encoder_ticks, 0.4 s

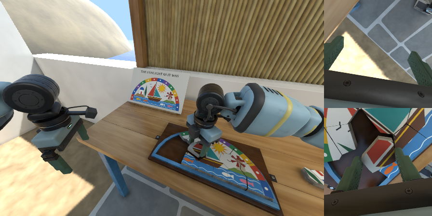R joints 125 30 -85 102 -87 95 133, 505 -110 70, 0 0 -100, -87 -49 0, 55. L joints 148 64 -104 122 104 -92 -20, 426 298 111, 0 0 -100, -97 -22 0, 110. Torso joints 322. Base. Camera 229 6 423, 83 6 -55, 7 -100 0
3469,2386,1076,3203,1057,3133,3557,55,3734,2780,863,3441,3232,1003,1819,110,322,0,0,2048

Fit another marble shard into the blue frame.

3466,2389,1075,3204,1054,3131,3550,31,3734,2780,863,3441,3232,1003,1819,110,322,0,0,2048
